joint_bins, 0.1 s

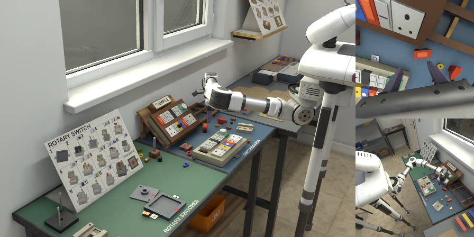R joints -38 99 94 103 81 84 88, 727 -115 97, -1 0 -100, 47 -88 0, 63. Torso joints 665. Base. Camera -41 1643 971, 44 -80 -42, -87 -49 3

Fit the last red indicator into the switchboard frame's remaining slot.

132 126 129 122 129 128 137 145 128 128 128 128
